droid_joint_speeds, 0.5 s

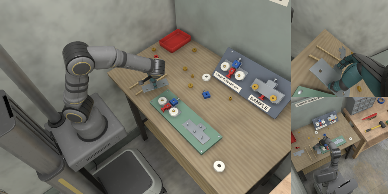R joints 44 16 29 119 38 51 -112, 418 3 83, 0 0 -100, 34 94 0, 51, tips 12 7 105, 18 68 106, 4 71 105. Torso joints 542. Base. Camera 70 -662 891, 25 59 -77, 80 -57 -17

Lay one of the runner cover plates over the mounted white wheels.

[0.09, -0.25, -0.18, 0.28, 0.43, -0.71, 0.67, 0.55, 0.000, 0.000, 0.000, 0.000, 0.000, 0.000, 0.000, 0.000, 0.000, 0.000, 0.000, 0.000, 0.000]
